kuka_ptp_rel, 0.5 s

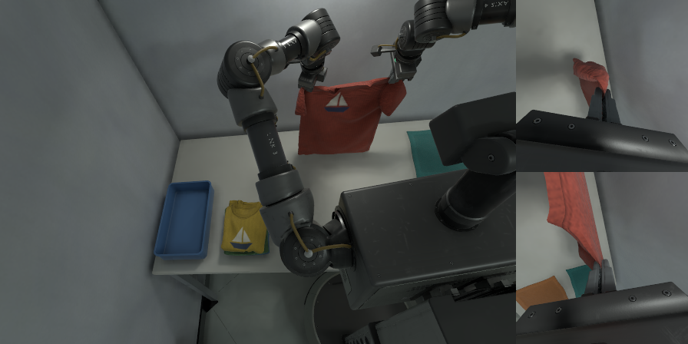R joints 128 15 -116 97 -70 14 -92, 594 -149 414, 34 -5 -94, 93 -14 34, 2. L joints 123 13 -113 86 -68 15 41, 633 115 415, 34 -5 -94, 78 -54 31, 4. Torso joints 799. Base. Camera -120 300 1074, 56 4 -83, -13 -98 -14

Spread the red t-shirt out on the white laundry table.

R: PTP_REL {A1 1.05, A2 -3.05, A3 -2.51, A4 -12.51, A5 -0.19, A6 2.82, A7 -9.30}
R: GRIP(0.0)
L: PTP_REL {A1 0.98, A2 -4.92, A3 -3.06, A4 -14.60, A5 1.16, A6 4.97, A7 -11.63}
L: GRIP(5.1)
